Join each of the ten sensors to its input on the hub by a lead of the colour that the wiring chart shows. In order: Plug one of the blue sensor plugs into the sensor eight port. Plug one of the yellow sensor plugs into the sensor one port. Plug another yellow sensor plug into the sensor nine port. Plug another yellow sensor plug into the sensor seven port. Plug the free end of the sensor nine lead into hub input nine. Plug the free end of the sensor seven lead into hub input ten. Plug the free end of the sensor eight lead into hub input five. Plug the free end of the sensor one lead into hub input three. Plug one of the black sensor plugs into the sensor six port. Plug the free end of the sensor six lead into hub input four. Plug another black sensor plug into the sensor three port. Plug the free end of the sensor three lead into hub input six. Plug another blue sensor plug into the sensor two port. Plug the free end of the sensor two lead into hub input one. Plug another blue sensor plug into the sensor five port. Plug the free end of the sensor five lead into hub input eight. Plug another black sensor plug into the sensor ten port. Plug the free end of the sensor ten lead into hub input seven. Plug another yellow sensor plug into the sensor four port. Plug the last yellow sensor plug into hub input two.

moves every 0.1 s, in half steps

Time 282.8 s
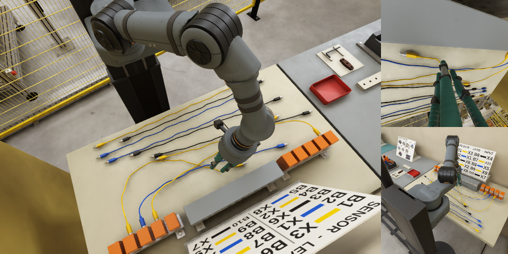C563 R525687304475597493478487403031e512568328

R519500512500506500500
R512500508
hold
hold
hold
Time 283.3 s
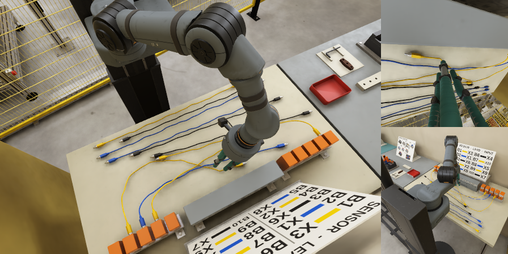C563 R527687305475597494476487404031e514569329

R521512503
R545526508
R560536511
R561540509
R544540506
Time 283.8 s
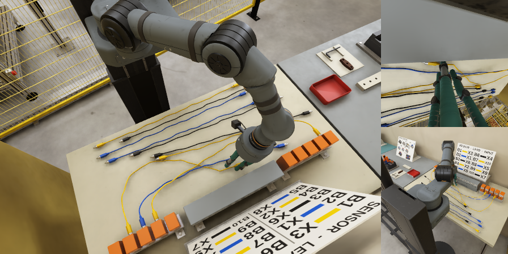C563 R539695307474596494476488404031e522579332

R526538505
R513528501
R506518499
R502508500
hold
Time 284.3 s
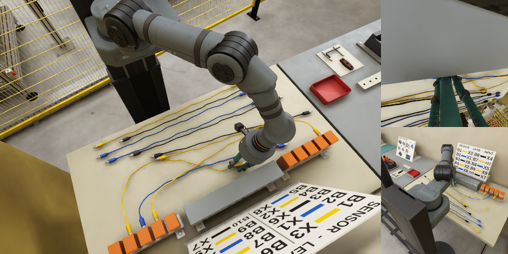C563 R542700308475597494476487404031e525587333

hold
R500500500498500500479
hold
R500500500500500500500
hold
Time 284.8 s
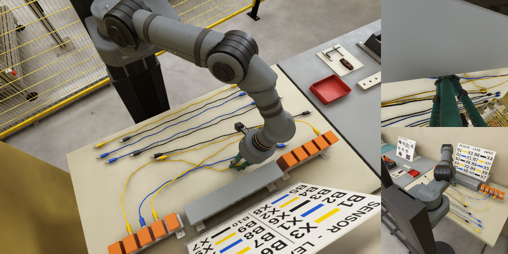C563 R542700308475597493476487404020e525586333

hold
hold
hold
hold
R498488502
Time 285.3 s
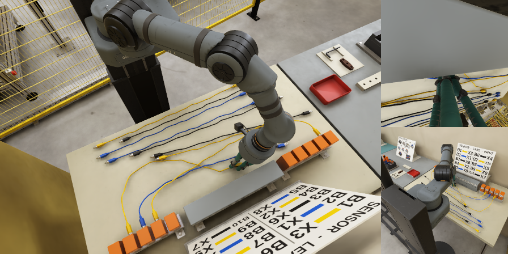C563 R542700308475597493476487404019e525586333

R499474504500502500500
R495460505500510500500
R491450506500520502500
R485444505502528502500
R476442501502534502500
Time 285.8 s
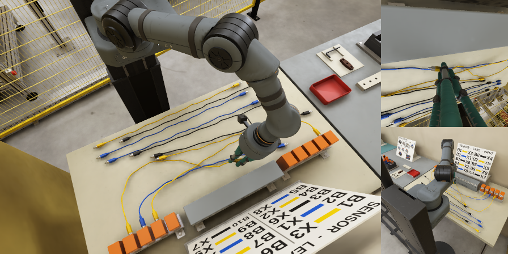C563 R539687309474597497460487409019e522576333

R467446497502536502500
R462450496500536502500e464464484
R455458490500536502500
R447468485502536502500
R443480484502536502500
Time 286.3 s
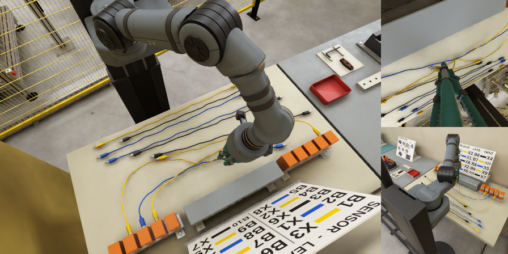C563 R527676306474596507432487428019e512566327

R440486481500536502500
R440492481500534502500
R440496479502534502500
R440500479502536502500
R439502477500536500500
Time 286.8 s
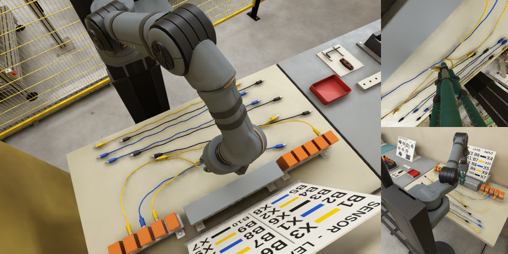C563 R511674301477596516412487455019e500562319

R441504476500534500500
R443510476500534502500
R451520474500536502500
R459530472500536500500
R475540473500534500500
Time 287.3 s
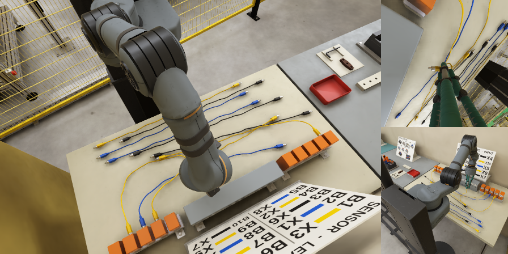C563 R498680294483596523402486486019e488564310

R488542476500534500500
R500536482500530500500
R505524487498522500500
R505512493498512500500
hold
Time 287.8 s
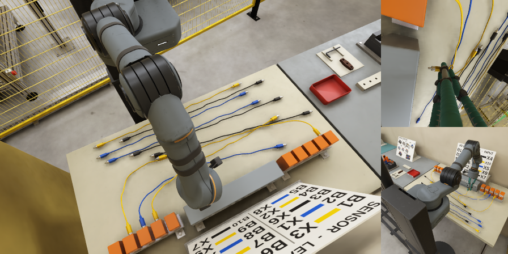C563 R498687290487596526401485507019e485573305

hold
hold
hold
hold
hold
hold
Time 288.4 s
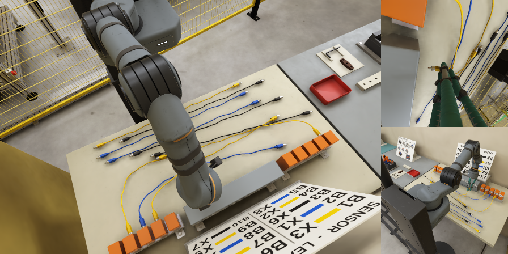C563 R498687290488596526401485506019e485573305

R507500484498498498500
R514500470495496497500
R512500473
R510502479
R510500481498500500500
